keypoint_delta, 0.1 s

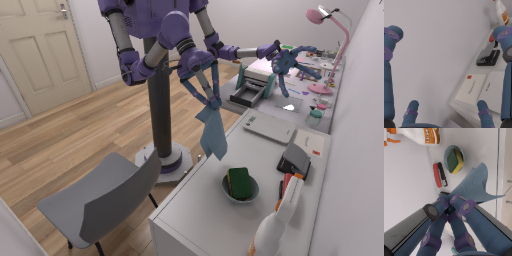R 84 329 582, 49 71 -50, 16 50 85, 0, tips 0 -10 184, 11 -2 183, -1 9 183, -9 -1 183. L 493 342 884, 16 7 -98, -97 -17 -17, 195, tips 0 110 179, 110 0 179, 0 -110 179, -110 0 179. Camera 1388, 2 60 80, 100 -4 0

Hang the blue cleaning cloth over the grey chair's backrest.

R497495500499500499500500499t500525486i469502481m501468481r532501481 L500500500
